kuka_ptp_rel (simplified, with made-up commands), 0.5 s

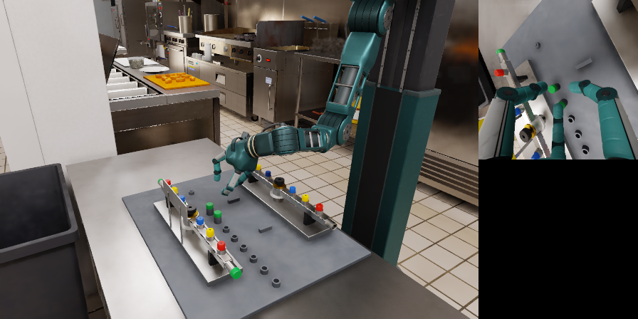R joints -19 20 85 -67 -85 -108, 558 -13 107, 26 -41 -87, -45 75 -49, 41, tips 0 -29 152, 25 14 152, -25 14 152. Torso joints 637. Base. Camera 937 762 571, -44 -80 -41, -88 48 0

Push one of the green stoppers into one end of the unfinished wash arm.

PTP_REL {A1 -4.67, A2 10.09, A3 -31.26, A4 -11.29, A5 3.64, A6 22.25}
GRIP(41.5)
